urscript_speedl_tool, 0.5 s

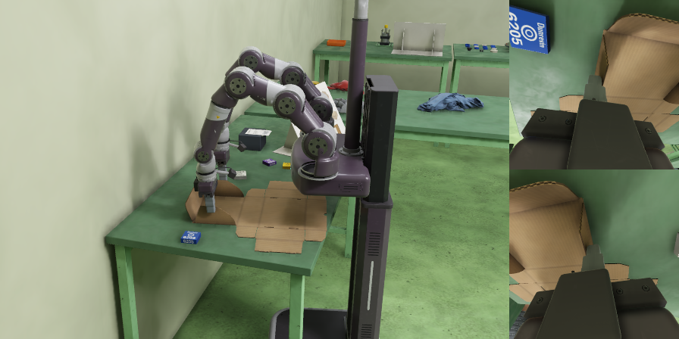R -122 897 2080, 6 99 -11, 11 10 99, 0. L -153 898 1823, 8 99 10, 12 -10 99, 0. Base. Camera 965, 0 38 93, 100 0 0

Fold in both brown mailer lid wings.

speedl(in_tool([0.004, -0.088, 0.089, 0.04, 0.12, 0.00]), a=5) # right
rq_move(255) # right
speedl(in_tool([0.005, 0.089, 0.090, -0.05, 0.12, -0.02]), a=5) # left
rq_move(255) # left
set_base([0.000, 0.000, 0.000])
